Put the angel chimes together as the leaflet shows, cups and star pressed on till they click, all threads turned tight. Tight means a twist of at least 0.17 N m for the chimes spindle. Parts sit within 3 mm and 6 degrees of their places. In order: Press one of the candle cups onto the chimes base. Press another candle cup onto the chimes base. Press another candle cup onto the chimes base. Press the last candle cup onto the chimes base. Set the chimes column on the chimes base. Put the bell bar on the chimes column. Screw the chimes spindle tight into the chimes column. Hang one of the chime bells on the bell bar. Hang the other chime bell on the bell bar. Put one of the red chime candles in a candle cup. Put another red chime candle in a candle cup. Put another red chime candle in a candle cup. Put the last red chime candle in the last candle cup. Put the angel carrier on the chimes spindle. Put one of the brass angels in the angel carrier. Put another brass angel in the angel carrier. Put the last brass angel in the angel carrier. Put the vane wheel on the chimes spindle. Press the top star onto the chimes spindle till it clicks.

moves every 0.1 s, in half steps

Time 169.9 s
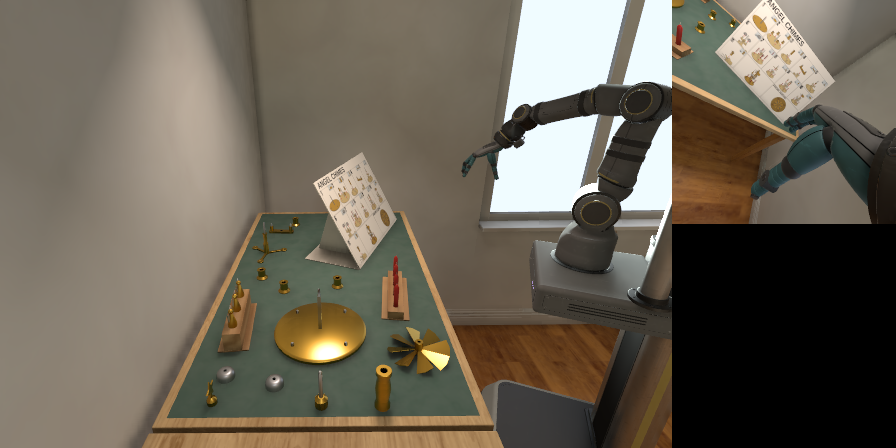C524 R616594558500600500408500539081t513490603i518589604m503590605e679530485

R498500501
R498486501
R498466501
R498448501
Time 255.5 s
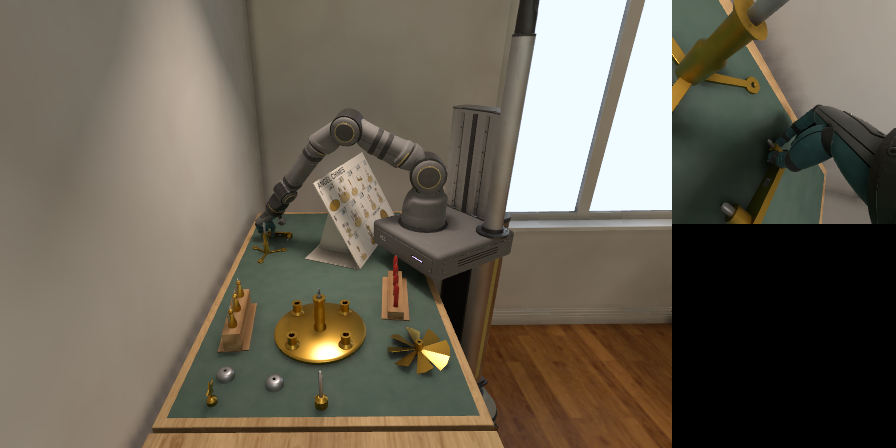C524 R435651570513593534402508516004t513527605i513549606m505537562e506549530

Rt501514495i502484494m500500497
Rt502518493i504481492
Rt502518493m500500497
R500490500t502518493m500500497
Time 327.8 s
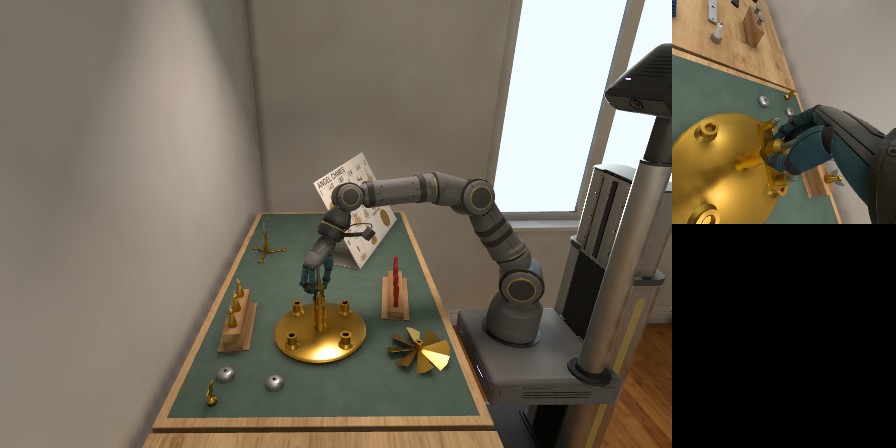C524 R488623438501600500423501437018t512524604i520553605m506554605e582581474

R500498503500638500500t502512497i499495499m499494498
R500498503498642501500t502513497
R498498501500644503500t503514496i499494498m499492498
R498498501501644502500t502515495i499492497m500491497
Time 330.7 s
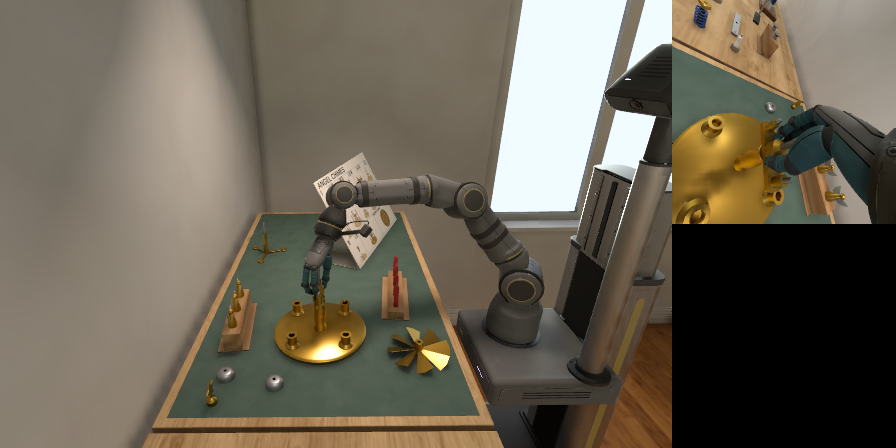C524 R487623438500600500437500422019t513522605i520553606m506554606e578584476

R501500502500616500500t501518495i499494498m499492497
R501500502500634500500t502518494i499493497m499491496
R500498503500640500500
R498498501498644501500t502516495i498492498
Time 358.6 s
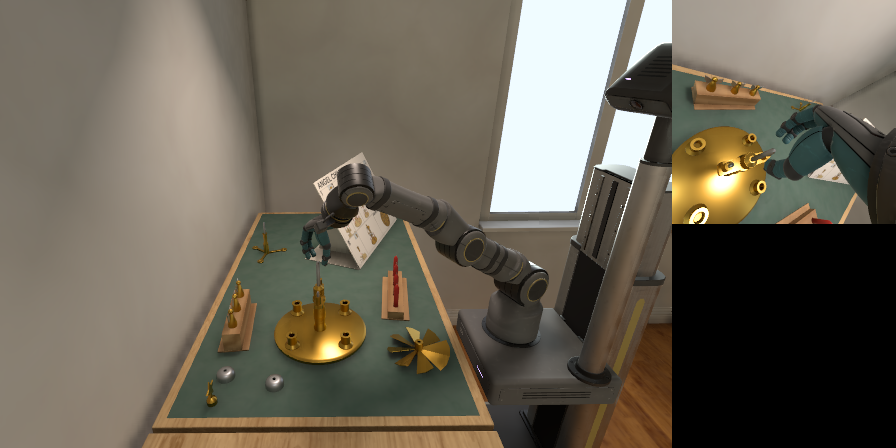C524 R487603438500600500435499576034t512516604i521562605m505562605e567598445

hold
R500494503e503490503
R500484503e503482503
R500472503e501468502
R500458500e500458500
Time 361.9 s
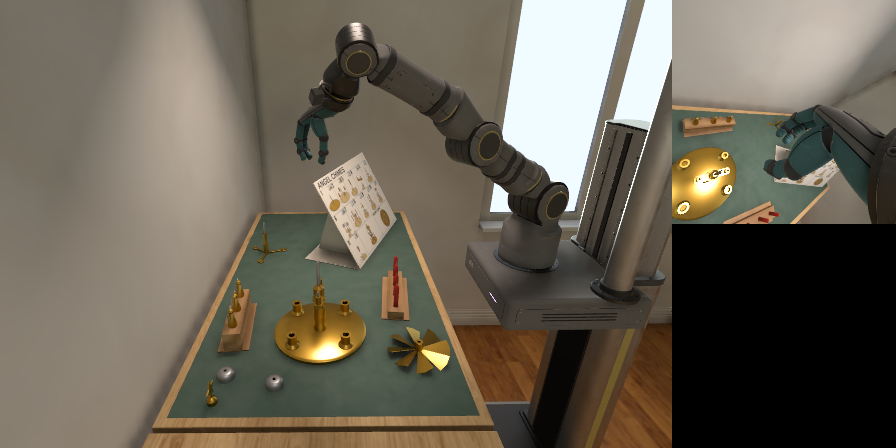C524 R487547438500600500435499576034t512516604i521562605m505562605e567542445

B508500500
B523499499
B540498498
B552497498
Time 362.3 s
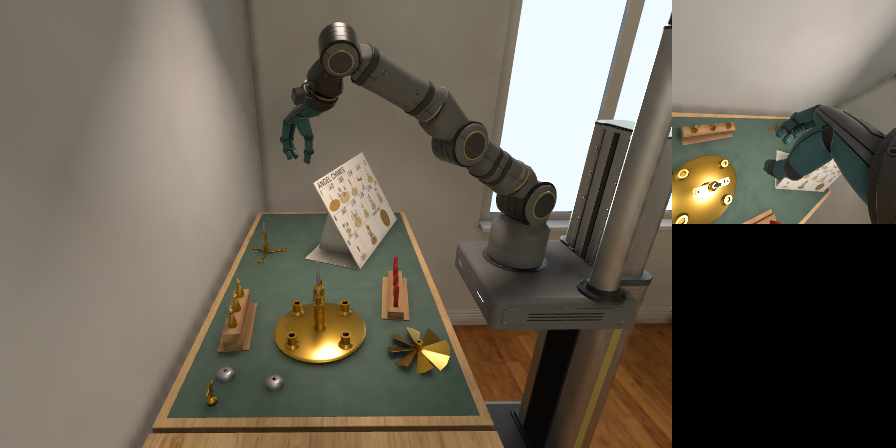C524 R477547439499600500435499576034t512516604i521562605m505562605e560543446

B557497498
B554498498
B544498498
B529499499
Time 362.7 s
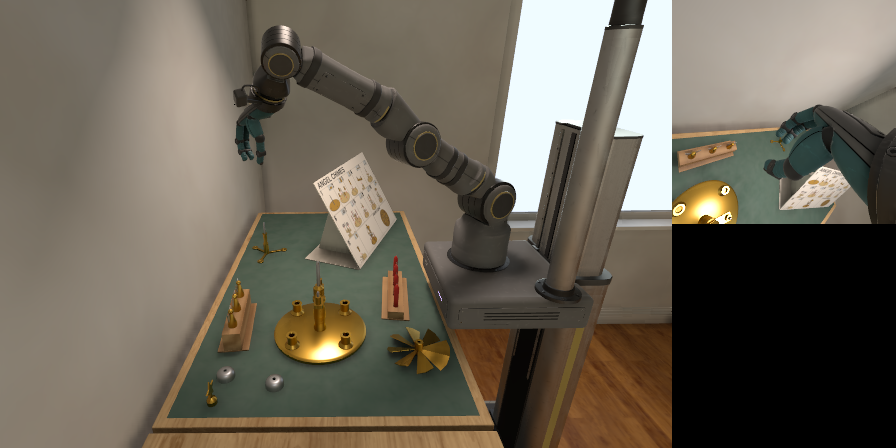C524 R456547440500600501436500577034t512516604i521562605m505562605e538542447

hold
hold
hold
hold
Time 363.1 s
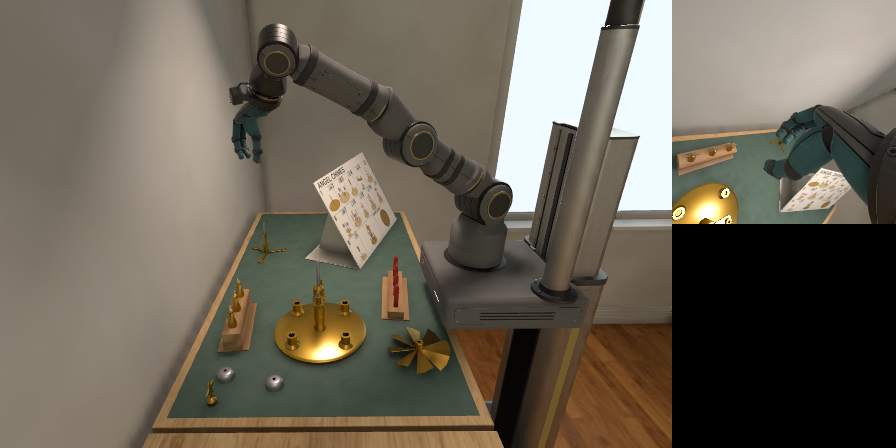C524 R456546440500600500436499577034t512516604i521562605m505562605e535542447

hold
hold
hold
R495518494500494500500t501498500i499502500m500502500
R492542484500488500500t501495500i499505500m500505500
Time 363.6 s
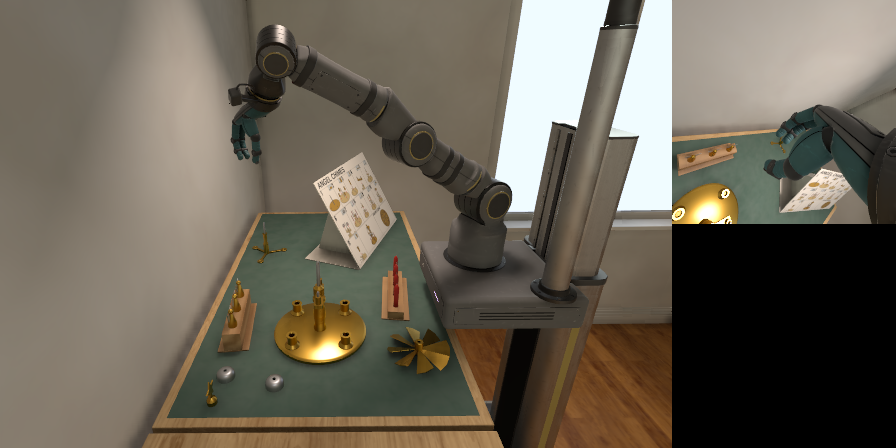C524 R455547440500600501435499576035t512515604i520563605m505563605e536542448

R488572473500480500500
R487594462500476500500
R482610456498470501500
R479620450497468500500
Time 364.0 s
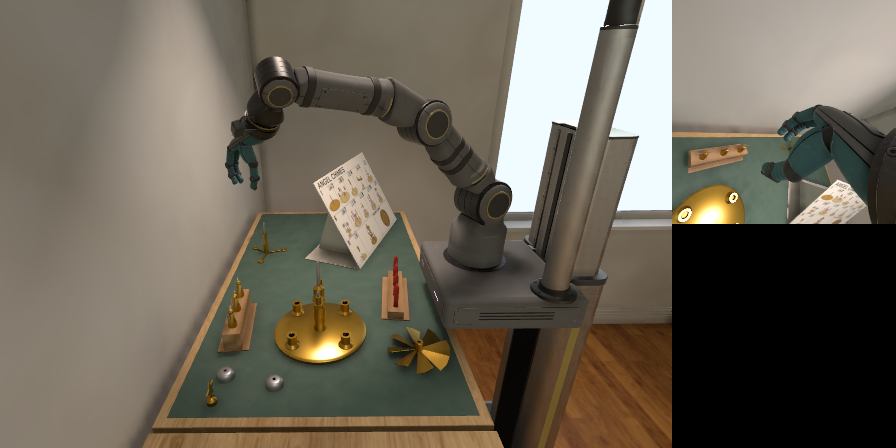C524 R453561435500600501427499568043t513511604i520567605m505567605e543533451

R478622451497466500500
R479624450499466498500
R478624451500466500500
R479626450500466500500
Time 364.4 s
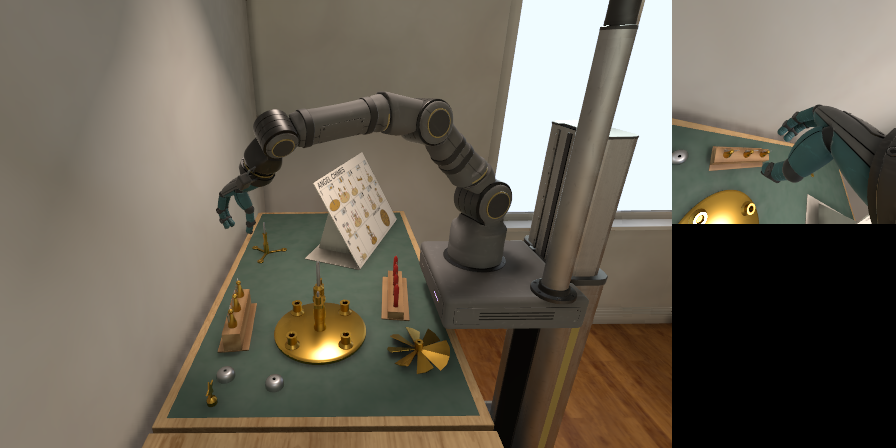C524 R449581426500600501415500553044t513511604i520567605m505567605e543533450

R478624451498466501500
R478624451498466501500
R478624451498468501500
R479624450500468500500
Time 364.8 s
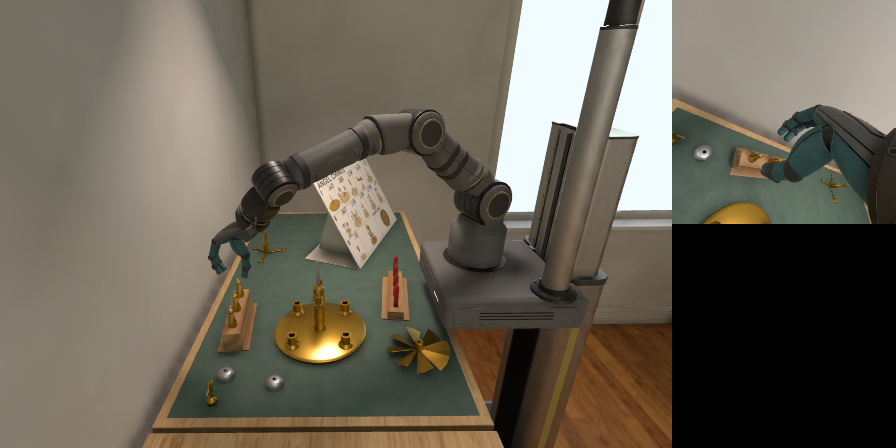C524 R446602418500600500406500535044t513511604i520567605m505567605e539538448

R479624450500466500500
R479622450500466500500
R479616452498468501500
R480610457498470501500
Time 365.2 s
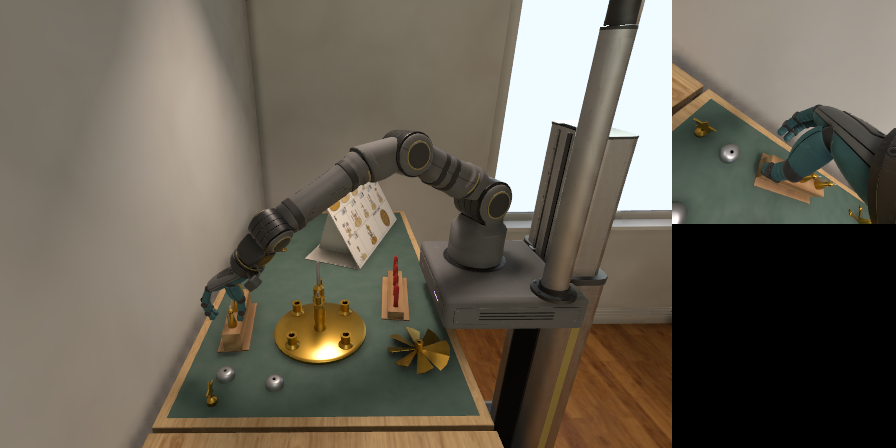C524 R442622409500600501402500517044t513511604i520567605m505567605e533548444

R483598467498474501500
R488586476500478500500
R493568488500482500500
R496552495498486501500
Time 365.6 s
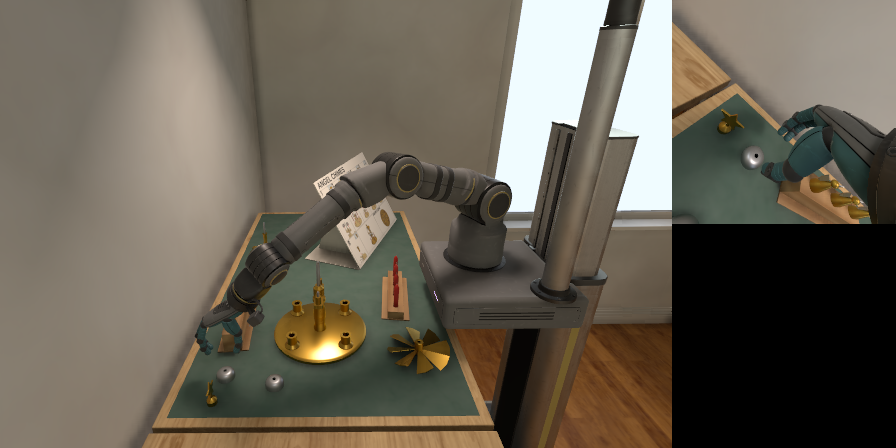C524 R440637404500600501400500504044t513511604i520567605m505567605e529559442

R499532498
hold
hold
hold
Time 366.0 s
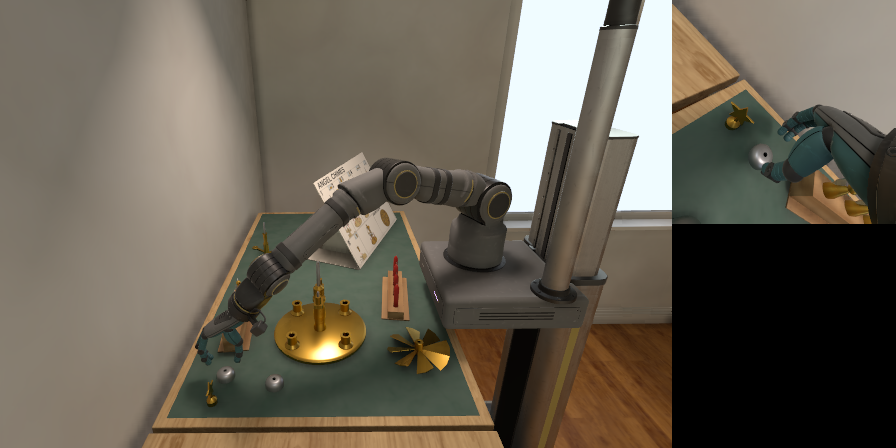C524 R440642404499600500400499500044t513511604i520567605m505567605e528561442

hold
R500498503
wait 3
R500514503
R501532504
R501546504
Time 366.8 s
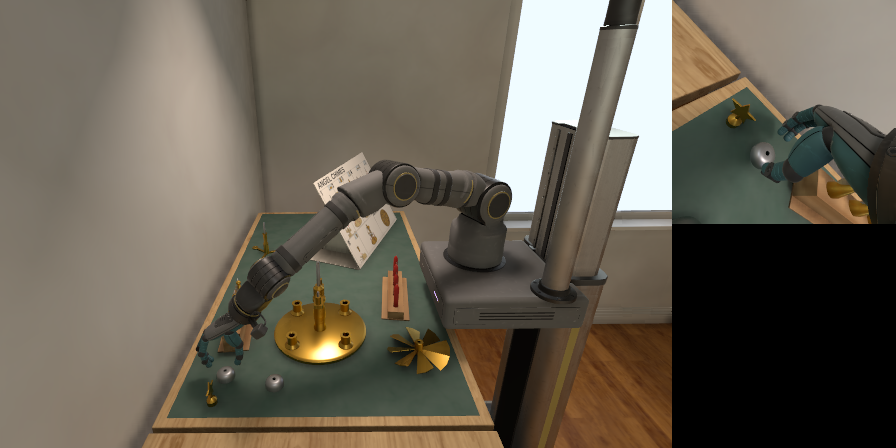C524 R440645404500600500400500500044t513511604i520567605m505567605e528562442

R501548502t500503500i500498500m500498500e490532500
R501538502t500505500i500496500m500495500e490528500
R501530502i500496500
Rt500505500i500496500m500495500
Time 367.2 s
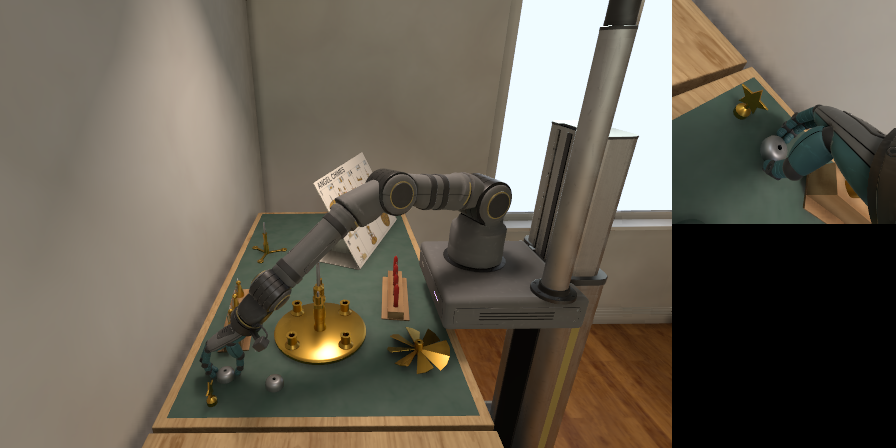C524 R440651404500600500400500500035t513515604i520563605m505563605e526566441

Ri500496500m500496500
Rt500498500i500496500m500501500
Rt500502500i501500500m500499500
Rt500507499i500499500m500498499
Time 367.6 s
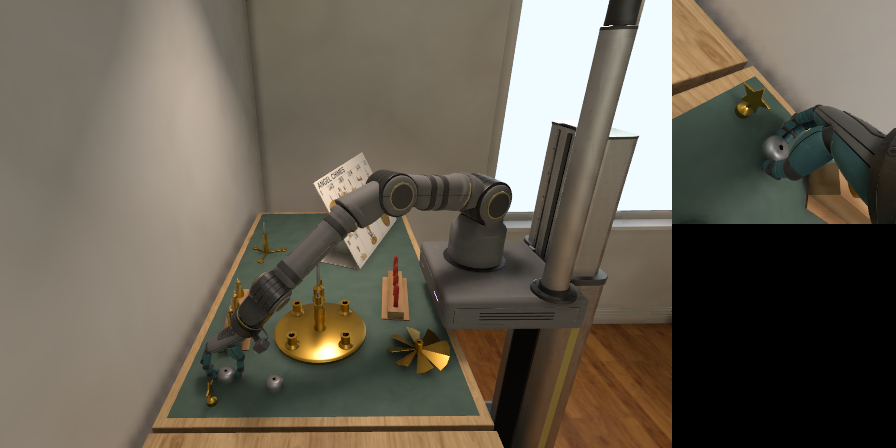C524 R440651404499600500400499500034t513515604i520562605m505562605e526567441

hold
R498500501t500505500
Rt500503500m500498500
Rt500501500i500499500m500499500
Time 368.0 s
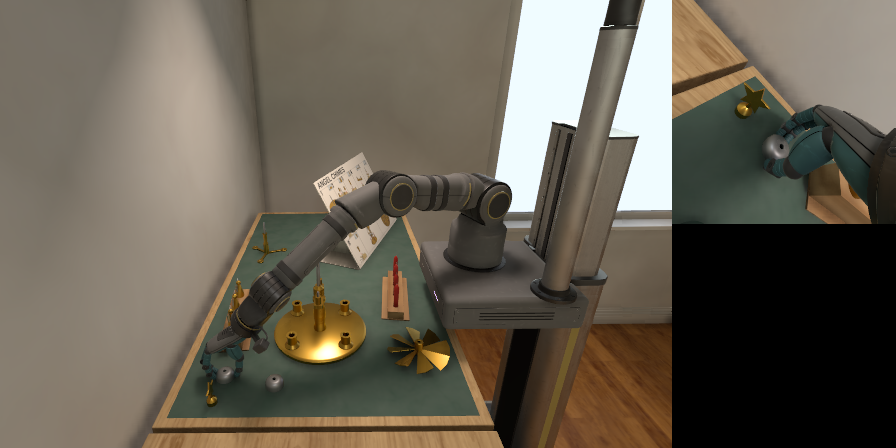C524 R440651404499600500400499500034t513516604i520562605m505562605e526567441

Rt500499500i500501500m500501500
Rt500498500
Rt500498500i500502500m500502500
Rt500497500i500503500m500503500
Rt500496500i500503500m500503500
hold
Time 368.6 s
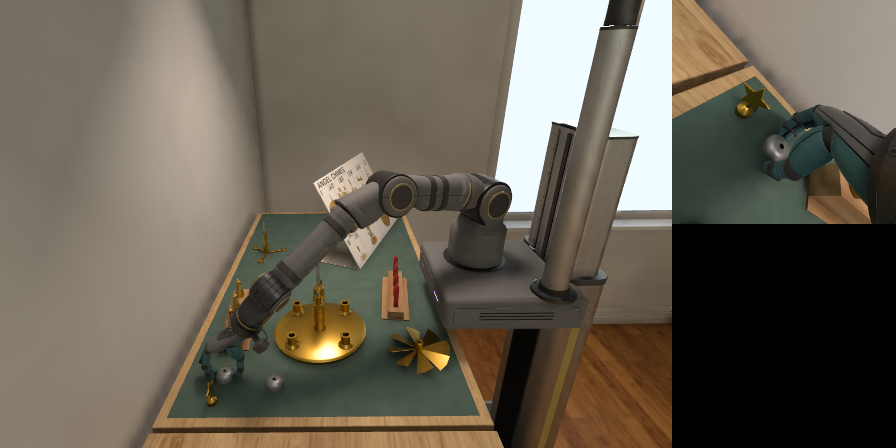C524 R440652404499600500400499500040t513513604i520566605m506566605e526567441

Rt500497500
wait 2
R501500502
R501502502t500503500i500497500m500498500
Rt500505500i500495500m500495500
Rt500505500i500495500
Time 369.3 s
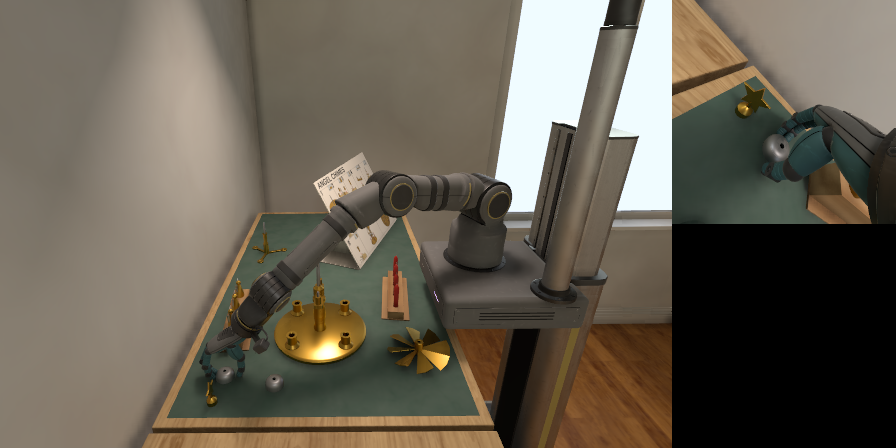C524 R440652404499600500400499500040t513512604i520564605m505564605e526567441

Rt500505500i500495500m500495500
Rt500505500i500495500m500495500
Ri500495500m500495500
Rt500502500i500499500m499500500
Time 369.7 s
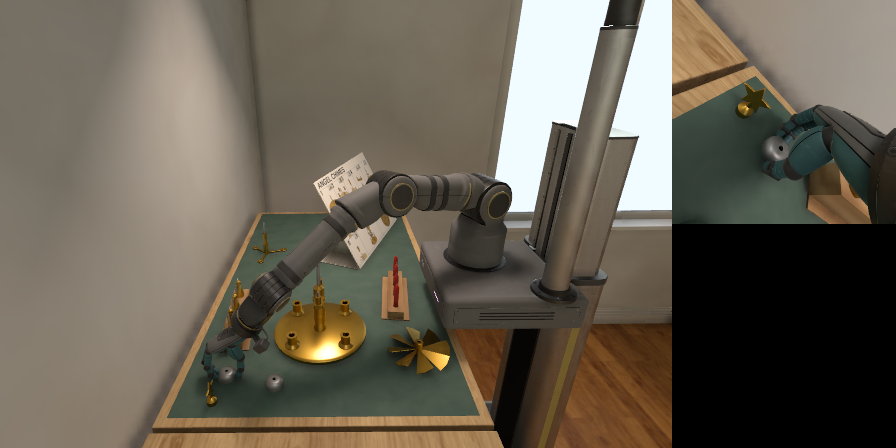C524 R440652404499600500400499500033t513513605i520559606m505559605e526567441

Rt501507499i499498499m500499499
Rt501511499i499497499m500497499
hold
Rt501511498i500495499m500496499
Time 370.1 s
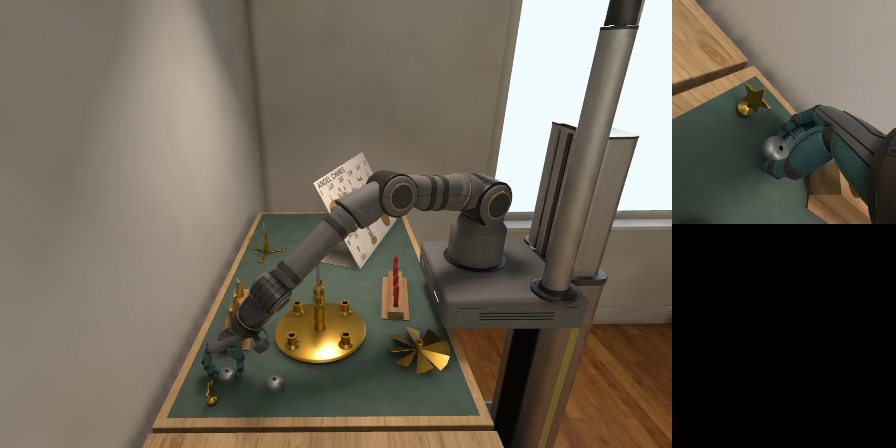C524 R440652404500600500400500500032t513514605i520559605m505559605e526567441

Rm500495499
R498504501500500500500t500511498i500494499
hold
R500502503
hold
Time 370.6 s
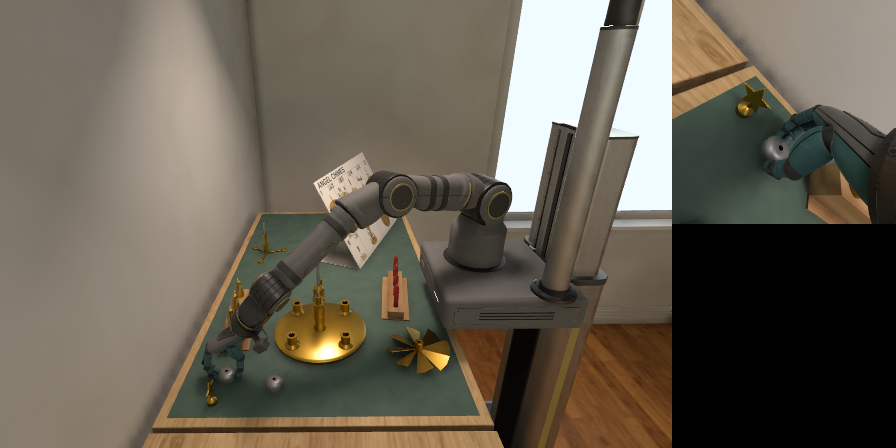C524 R440652404500600500400500500031t513515604i521558605m505558605e526568441

hold
hold
R500486503
R503466503
R515440509t501509499i499496499m500496499
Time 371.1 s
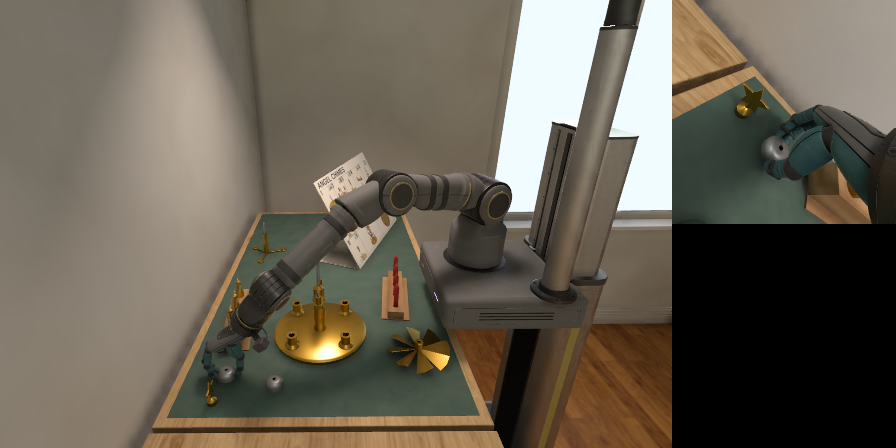C524 R440650404500600500400500500031t512515604i521559605m505558605e526566442

R530422517t501508499m500497499
R557416531
R578418542t501509499
R594424552t501510499i499495499m500496499
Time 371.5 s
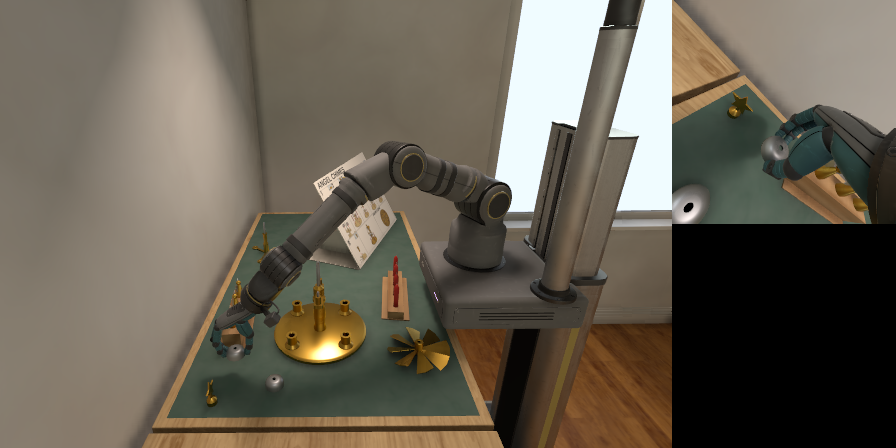C524 R447638408499600500400499500032t513514604i520559605m506559605e532550444

R601426554t501511498m500495498
R602428556500498497500
R602428556
R602428556
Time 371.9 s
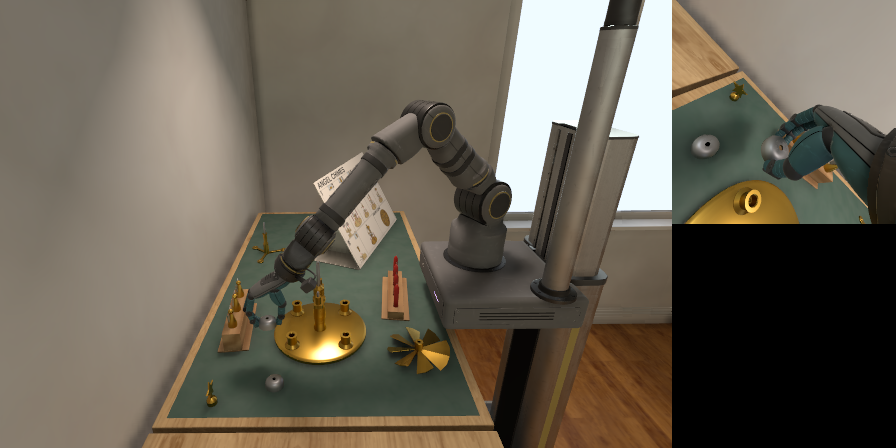C524 R463626416499600500400499499031t513515604i520559605m506558605e546532448

R601430554
R596434551
R586442548
R575460542
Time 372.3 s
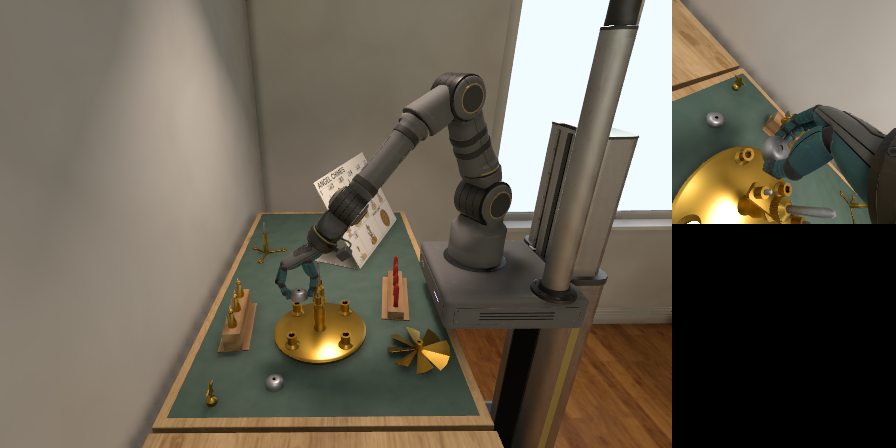C524 R479615425500600499400500499031t513515604i520559605m506558605e561520456

R562480535
R542504523
R521518513t500509499m500496499
R507520505t500508499i500496499m500497499
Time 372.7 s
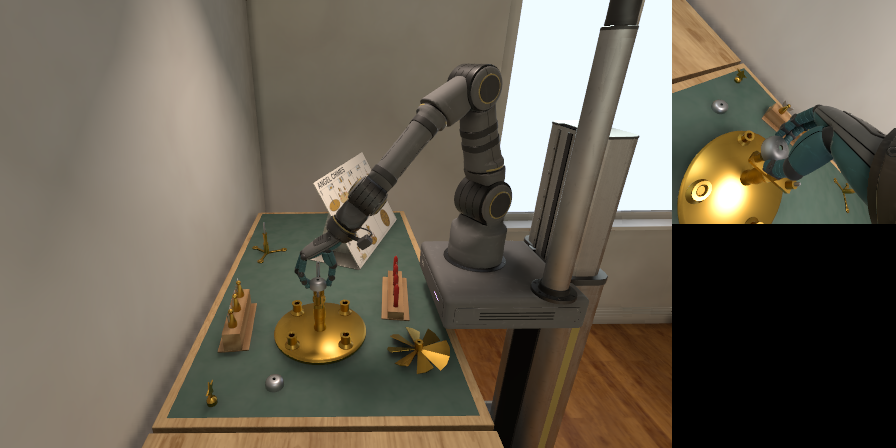C524 R488613429500600500400500499031t513515604i520559605m506558605e569517460

hold
hold
hold
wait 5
R498506504
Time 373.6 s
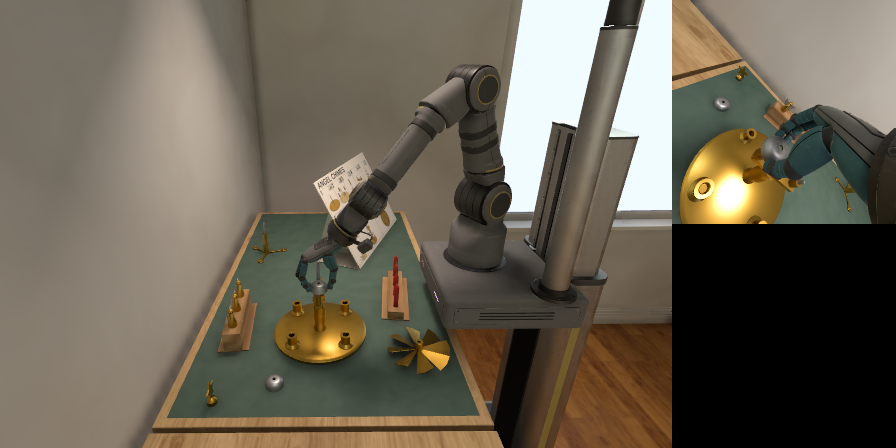C524 R488615429500600500400500499032t513515604i520559605m506559605e568518459

R497512505
R497516505
R495514504
R497514503
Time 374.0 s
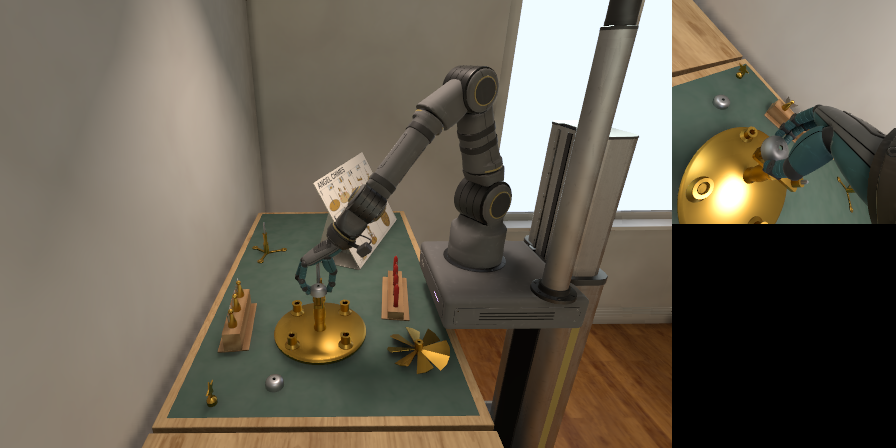C524 R487617430500600500400500499032t513515604i520559605m506559605e566518458

R498512501
R500512500
R500512500
R498512501
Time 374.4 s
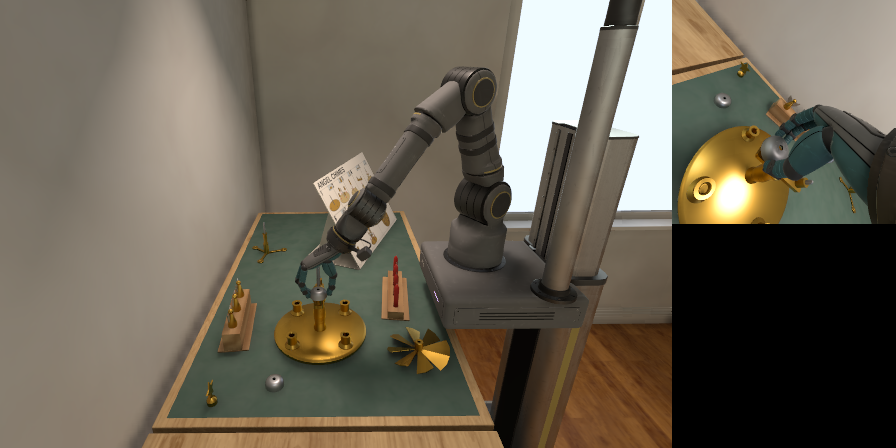C524 R487620429500600500400500499032t513515604i520559605m506559605e565519457

R500510503
R500508503
R500506503
R498504501
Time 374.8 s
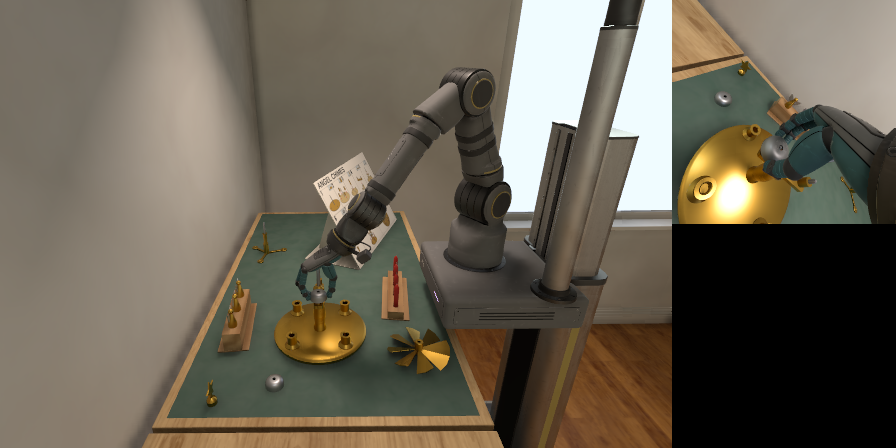C524 R487621430500600500400500499032t513515604i521559605m506559605e564519457

hold
hold
hold
R500506500t500504500i499498500m500498500
R500510500t500501500i500499500m500499500
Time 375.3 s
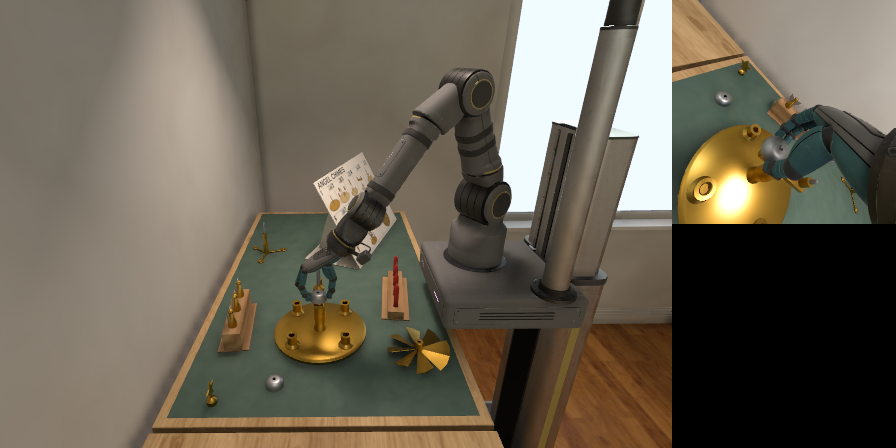C524 R487622429500600500400500499033t512514604i520559605m506559605e564519456

R501512502t500499500i500501500m500501500
R500506503t500499500i500502500m500502500
Rt500498500i500503500m500503500
Rt500497500i500503500m500503500
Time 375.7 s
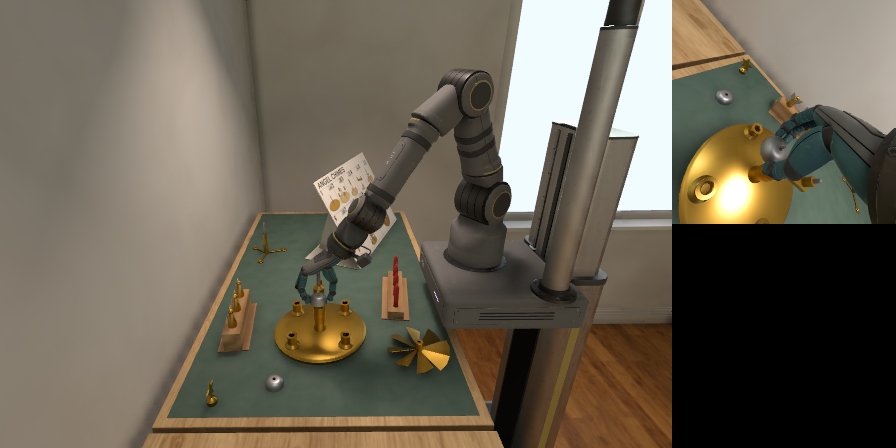C524 R487623430500600500400500499037t512512604i520562605m506562605e563520456

Rt500497500i500505500m500506500
Rt500499500i500505500
R498490501m500504500
R498472501
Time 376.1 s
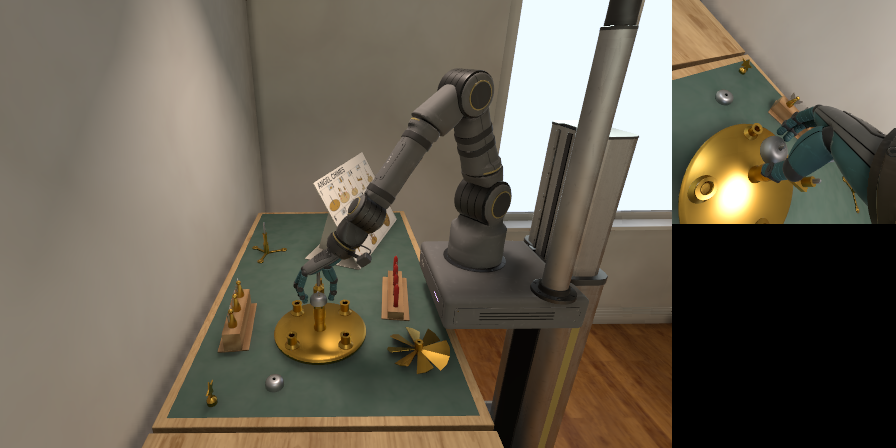C524 R487622430500600500400500499044t512510604i520567605m506567605e563520456

R492456491
R481452474
R465474448
R449514425
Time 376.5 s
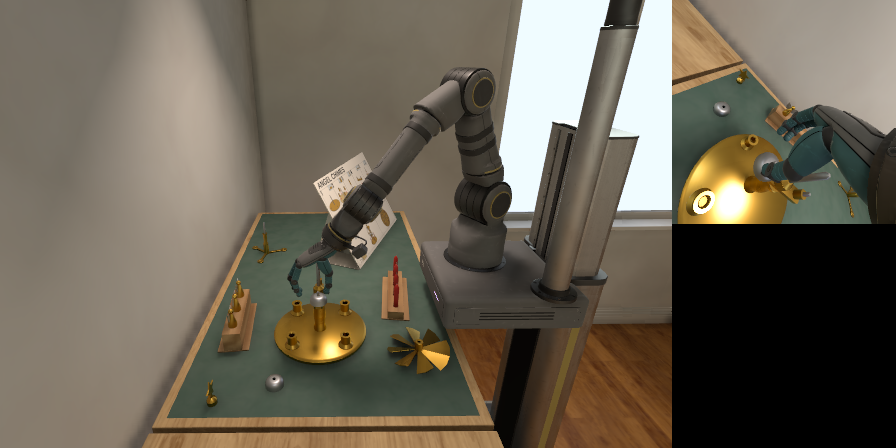C524 R484616425500600500400500499044t512511604i520567605m506568605e565519457

R438548411
R433570405
R433574405
R438572409
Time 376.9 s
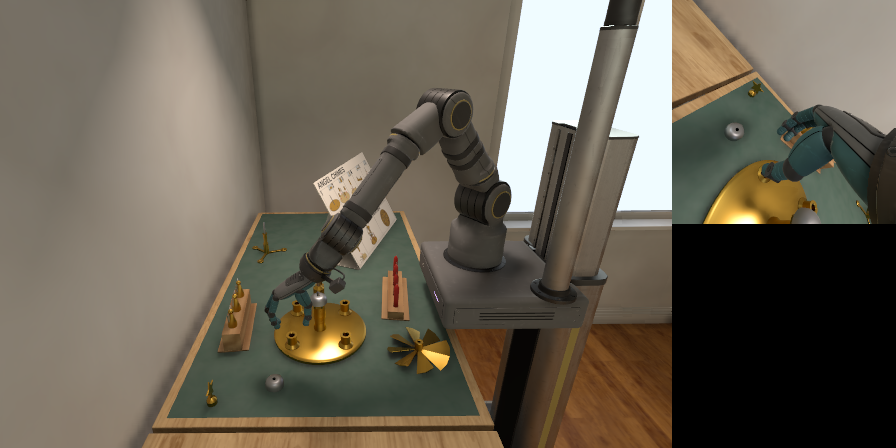C524 R473627409501600500400501499044t512511604i520567605m506568605e552528447

R447568419
R456566437
R470562457
R481554477e476546473
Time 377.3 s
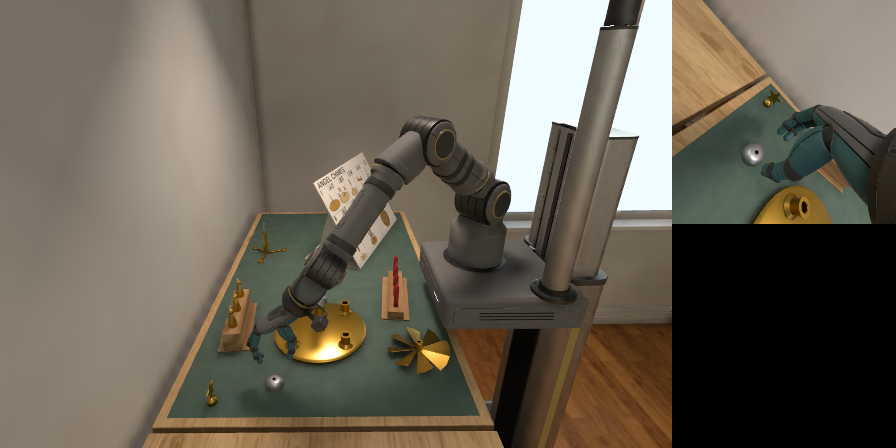C524 R467637399501600500400501499044t512511604i521567605m506568605e543540438

R492540491e485530484
hold
hold
hold
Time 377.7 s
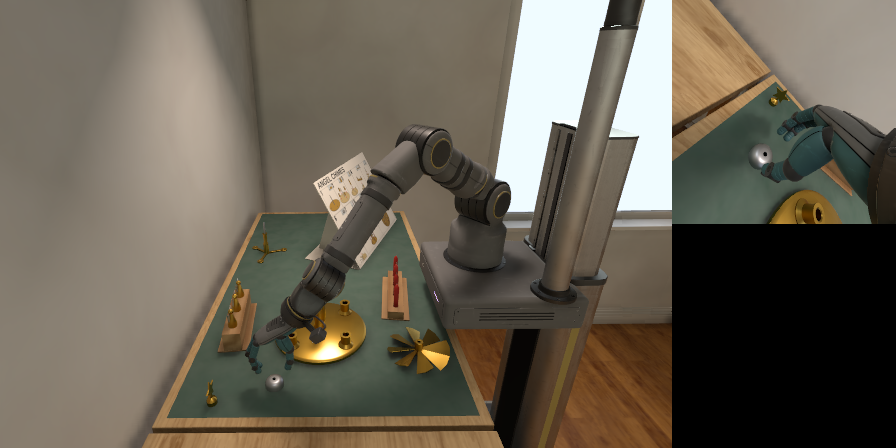C524 R466641398500600500400500499044t512511604i521567605m506568605e541544436

R500500503
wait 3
R498498501500502500500
hold
hold
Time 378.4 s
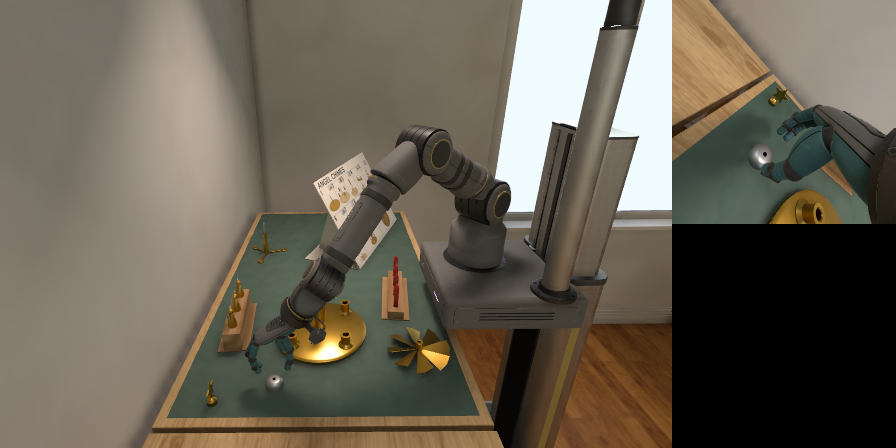C524 R466641398500600500400500500044t512511604i520567605m506568605e541544436

hold
R501516502
R501532502
R501544502
R500546503t500504500i499497500m500497500
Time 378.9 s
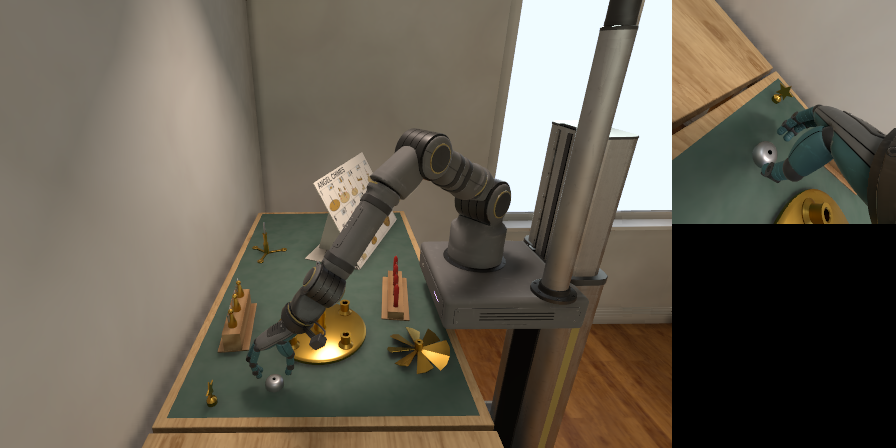C524 R466646398500600500400500500044t512511604i520567605m506568605e540546434

R498538501t500506500i499495500m500495500
R500530503i500495500m500495500
R501518502t500505500i500495500m500495500
Rt500504500i500495500m500495500
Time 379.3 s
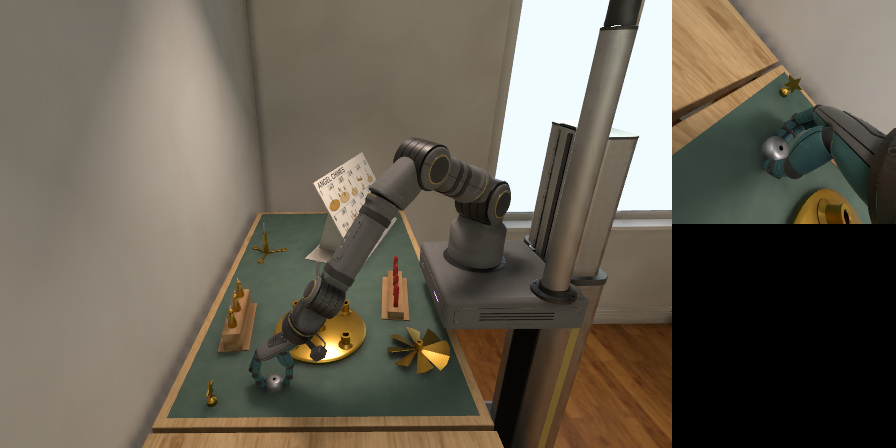C524 R466651398500600500400500500034t512516605i520562605m506562606e539550432

Rt500499500i500495500m500499500
Rt500503499i500499499m500498499
R498500501t501509498i500498499m499497498
Rt501512498i499498499m499496499
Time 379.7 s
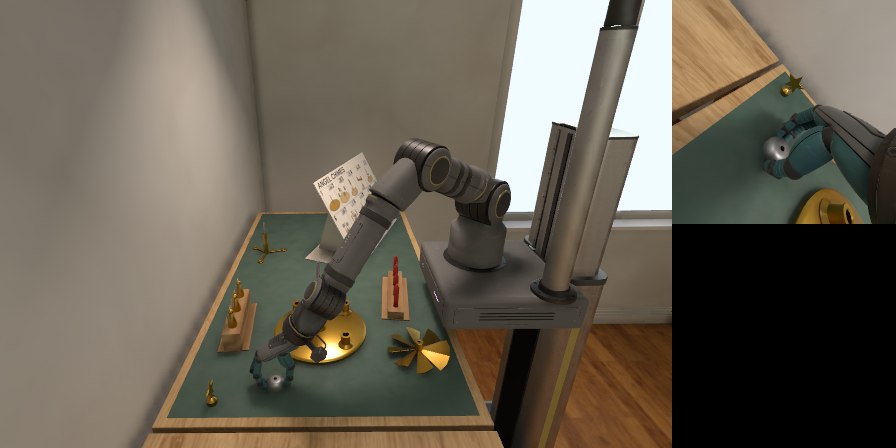C524 R466652398500600500400500500032t512516604i520560605m506561605e540550432

Ri499497500
Rt501509499i499496500m500495499
Rt500504499i500498499m500497499
Rt500499500i500500499m500500499
